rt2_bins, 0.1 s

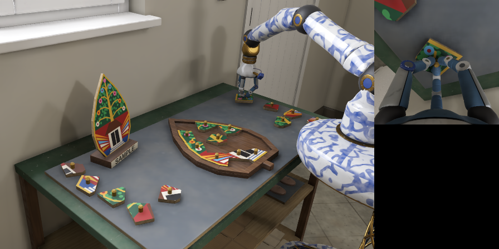R 626 -247 46, 0 0 -100, 78 62 0, 7, tips 0 -12 146, 10 6 146, -10 6 146. Base. Camera -149 1094 653, 56 -69 -45, -75 -65 6

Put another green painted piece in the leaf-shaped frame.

0 128 128 136 128 128 128 255 128 128 128 128 128 128 128 128 128 128 128 128
